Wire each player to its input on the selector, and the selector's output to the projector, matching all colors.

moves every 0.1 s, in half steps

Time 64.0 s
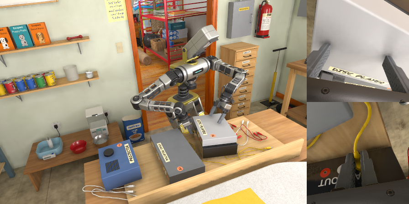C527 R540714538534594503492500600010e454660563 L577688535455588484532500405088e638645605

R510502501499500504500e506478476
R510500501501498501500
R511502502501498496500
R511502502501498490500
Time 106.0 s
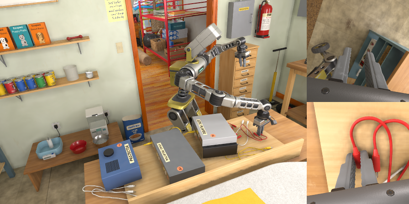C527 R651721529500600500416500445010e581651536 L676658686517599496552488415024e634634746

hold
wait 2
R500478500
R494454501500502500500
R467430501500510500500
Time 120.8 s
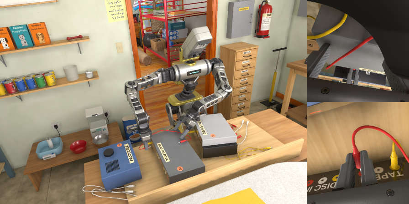C527 R466708499500600500471500596010e446635565 L516701521436574479532500405088e605662580

hold
R499502497500500500500
hold
hold
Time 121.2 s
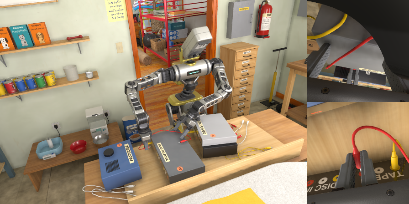C527 R466708499500600500471500596010e446635565 L516701521436574479532500405088e605662580

R508520501
R518536503
R522534505
R518522503
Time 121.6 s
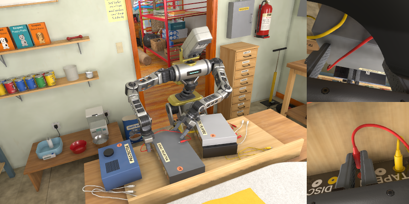C527 R469713500500600500471500596010e447636564 L516701521436574479532500405088e605662580

R516510504
R516506504500500500500
R511502500
hold
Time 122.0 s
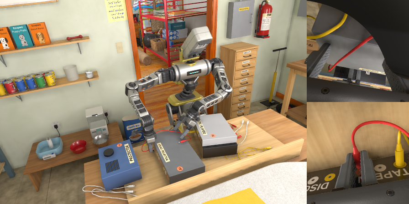C527 R472714500500600500471500596010e447636564 L516701521436574479532500405088e605662580

hold
R512502503 L500524500
R522502505 L499526502
R527502507 L495526502
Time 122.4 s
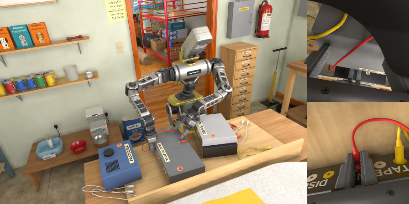C527 R474714501499600499471500596010e447636564 L516701521437574479532500405088e605662580

R531502509 L490528504
R526502506
hold
hold
R518502503 L491528505
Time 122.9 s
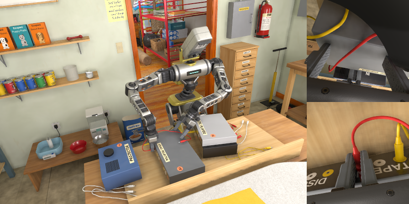C527 R474714501497600499472501596010e447636564 L516701521437575479532500405088e604661580

R510502502 L494530504
R503502499 L499530502
R497502497 L504530502
R494502498 L506530502
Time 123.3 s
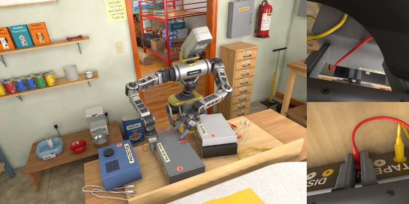C527 R474714501500600500471500596010e447636564 L516701521436574478532500405088e605662580

hold
hold
R494502498500500500514 L504514502
R494498498 L502494501502500494460
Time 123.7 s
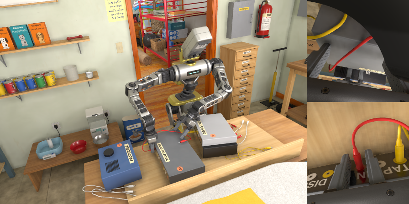C527 R473714501500600500471500596024e447636564 L516701521437574479532500405088e605662580

R493480497 L502470501502500494460
R491454496499500502500 L509446504500500496460
R497426497 L543440522501504492472
R515414500498500504500e498468504 L580444538503506488500
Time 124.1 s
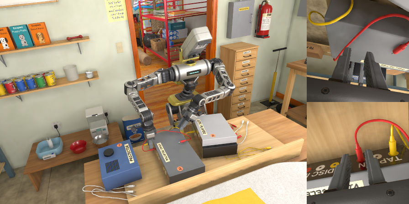C527 R473703500500600499471500596024e446634565 L522691524440578480531500405024e609657578

R558430502497498512500e514470488 L602446547504506486500
R597458506495496517500e536474465 L610448553502508484500
R614478509496496520500e552478453 L616452555503510482500
R616480508494496519500 L618458556504510480500
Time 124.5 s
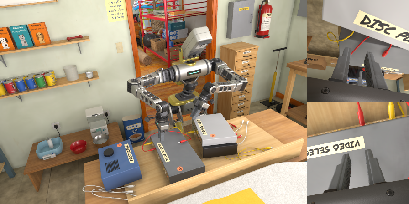C527 R493693501487599496468500595024e452628560 L545680535449584485525498403024e630650581

R618482508494496519500 L619466558504510480500
R617482510494496519500 L620474559501510481500
R614476509492496518500 L625480559501510481500
R605472507493496517500 L625484559501510481500
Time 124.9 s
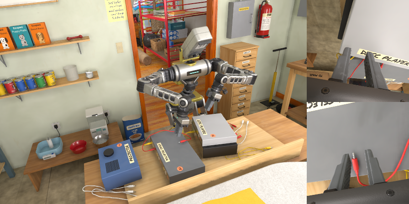C527 R517689503473596490465500594024e470624549 L570675547460591488518495402024e649645589

R585474505495498513500 L624486561502510479500
R559482505496498509500 L624488561502510479500
R527490503 L623486558501510481500
R509496499 L623486558501510481500
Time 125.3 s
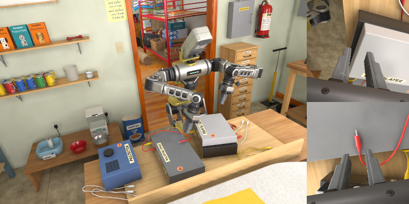C527 R527685504468594487464500593024e482621545 L596672560472595491511494401024e665641604

L625486559500510480500
L625486559500510480500
L625486559500512480500
L625486559498512480500
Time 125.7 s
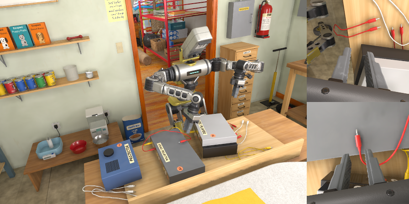C527 R528685504468594487464500593024e482621544 L619669570483598491503492400024e676639624

L626484557498510480500
L624482556498510480500
L624478556498512480500
L623476558498510480500
